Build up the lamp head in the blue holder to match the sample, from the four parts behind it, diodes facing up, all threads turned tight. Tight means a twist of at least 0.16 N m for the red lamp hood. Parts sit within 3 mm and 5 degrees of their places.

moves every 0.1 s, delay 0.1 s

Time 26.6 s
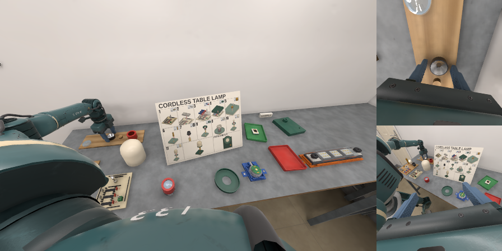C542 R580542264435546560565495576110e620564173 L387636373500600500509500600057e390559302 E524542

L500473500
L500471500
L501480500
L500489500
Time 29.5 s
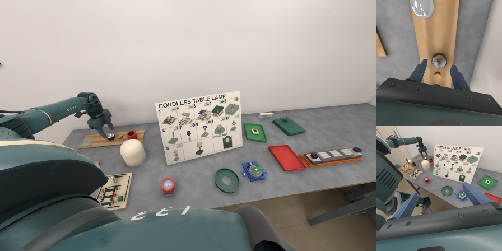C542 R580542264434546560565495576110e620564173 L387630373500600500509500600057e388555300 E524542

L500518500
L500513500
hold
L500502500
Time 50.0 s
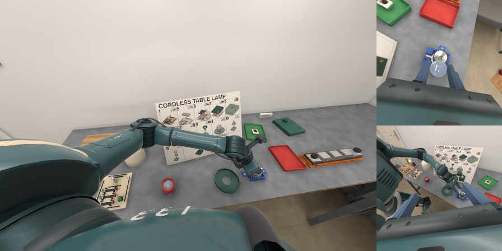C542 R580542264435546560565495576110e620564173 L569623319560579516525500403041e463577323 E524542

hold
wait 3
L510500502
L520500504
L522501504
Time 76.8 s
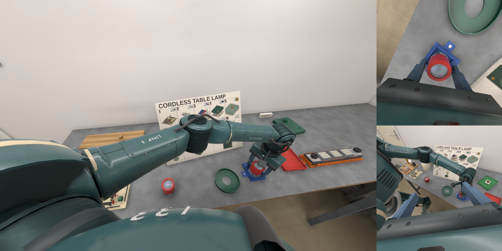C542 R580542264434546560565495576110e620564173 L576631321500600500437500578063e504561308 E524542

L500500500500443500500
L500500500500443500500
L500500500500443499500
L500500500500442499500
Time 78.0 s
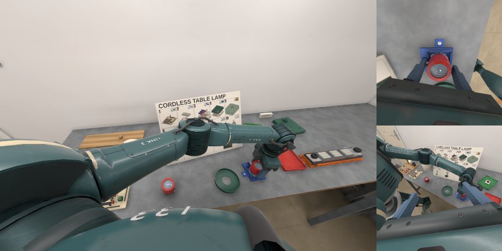C542 R580542264434546560565495576110e620564173 L576631321500600500503500400063e504563307 E524542

L500500500500442500500
L500500500500443500500
L500500500500443500500
L500501500500442500500
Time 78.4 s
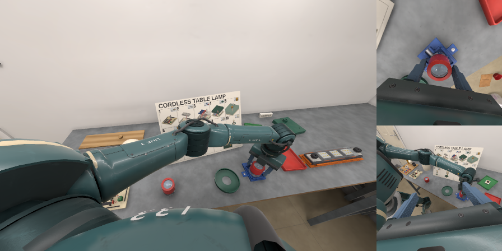C542 R580542264434546560565495576110e620564173 L576631322500600500576500435063e504564307 E524542

L500500499499442500500
L500500500499443500500e499506497
L500500500500443500500
L500500500500443500500
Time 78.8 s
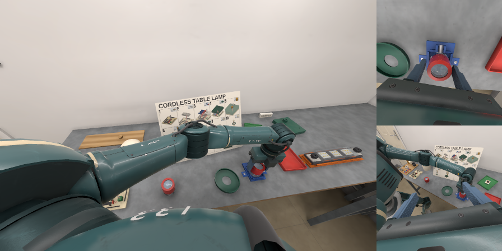C542 R580542264435546560565495576110e620564173 L576631322500600500599500512063e503566306 E524542

L500500500500443500500
L499500500500442500500
L500500500500442500500
L500500500500443500500
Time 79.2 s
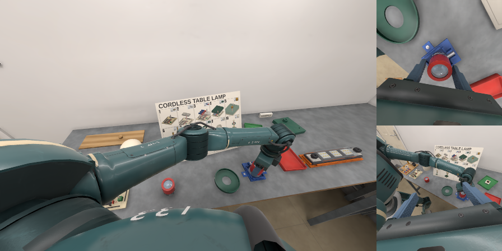C542 R580542264434546560565495576110e620564173 L576631321500600500558500582063e503568306 E524542

L500500500499455500500
L500501499499477500500
L500500500
L500500500
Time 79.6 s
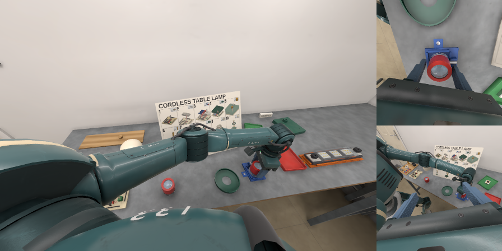C542 R580542264434546560565495576110e620564173 L576631321500600500510500600063e503569305 E524542

hold
L500500500500500500485
hold
hold
hold
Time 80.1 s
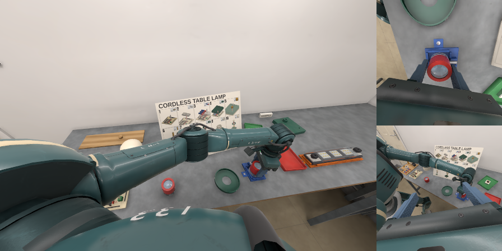C542 R580542264434546560565495576110e620564173 L576631321500600500510500600052e503569305 E524542

hold
hold
L500500500500513500495
L500500500501535500500
L500500500501551500500
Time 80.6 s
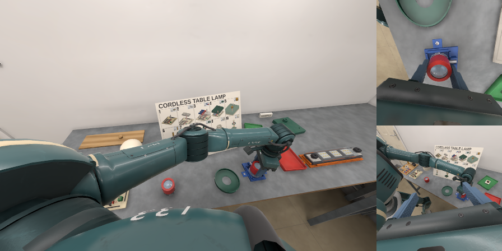C542 R580542264434546560565495576110e620564173 L576631321500600500523500597051e503568305 E524542

L500500500500556500500
L500500500500557500500
L500500500501558500500
L500500500501558500500
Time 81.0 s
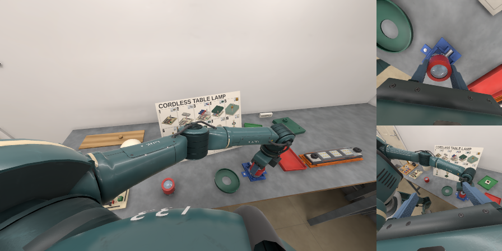C542 R580542264434546560565495576110e620564173 L576631321500600500586500551051e503567306 E524542

L500500500500557500500
L501500501500557500500
L500500500500557500500
L500500500501558500500
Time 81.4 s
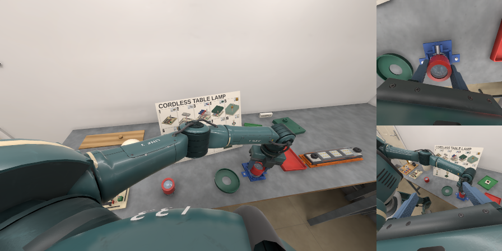C542 R580542264435546560565495576110e620564173 L576631321500600500596500470051e504565307 E524542

L500500500500558499500
L500500500500557500500
L500500500500557500500
L500500500500558500500
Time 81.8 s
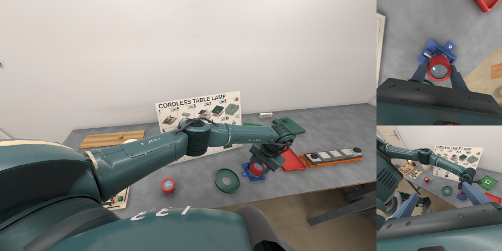C542 R580542264435546560565495576110e620564173 L576632321500600500543500410051e504564307 E524542

L500500501500558500500
L500500501500557500500
L500500500501557500500
L500500500500557500500
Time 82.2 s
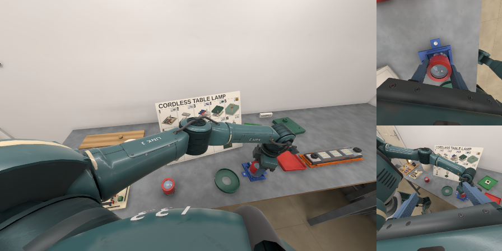C542 R580542264434546560565495576110e620564173 L576632321500600500462500408051e504563307 E524542

L500500500500558500500e499502500
L500500500500558500500
L500500500500557500500
L500500500500557500500
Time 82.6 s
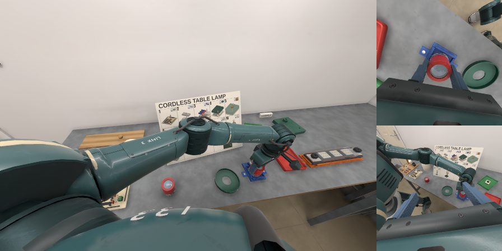C542 R580542264434546560565495576110e620564173 L576632321500600500406500466051e504563308 E524542

L501500500500558500500
L501500500500558500500
L500500500500557500500
L500500500500557500500
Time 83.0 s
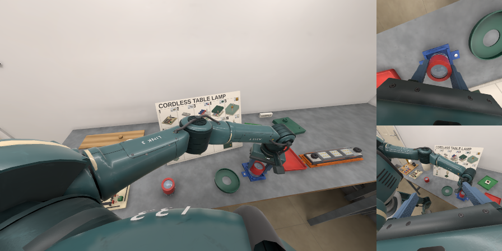C542 R580542264435546560565495576110e620564173 L576632321500600500412500547051e504562308 E524542

L500500500500558500500
L500500500500546500500
L500500500500523500500
hold
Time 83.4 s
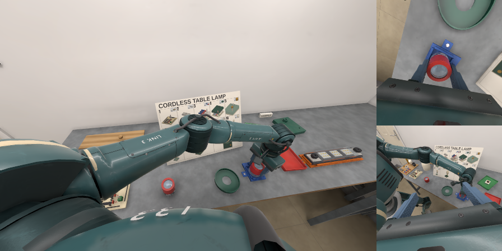C542 R580542264434546560565495576110e620564173 L576632321500600500463500593051e504561308 E524542

hold
L501500500500500500512
hold
L500500499
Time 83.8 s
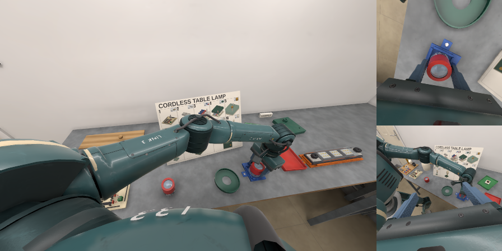C542 R580542264435546560565495576110e620564173 L576632321500600500465500594062e504561308 E524542

hold
L499500500500496500500
L500500501500479500500
L500500501500460500500
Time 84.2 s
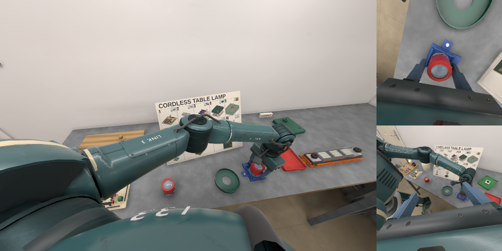C542 R580542264434546560565495576110e620564173 L576632321500600500460500592063e504561308 E524542

L500500500500449500500
L500500499500447500500
L500500499500447500500
L500500500500447500500
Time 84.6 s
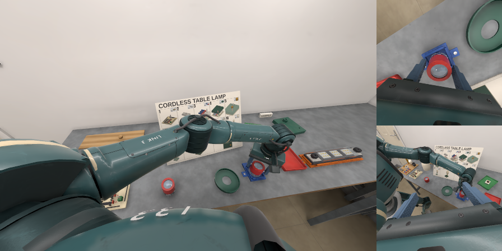C542 R580542264434546560565495576110e620564173 L576632321500600500409500542063e504561308 E524542

L500500500500447500500
L500500500500447500500
L500500500500447500500
L500500500500447500500e498506498
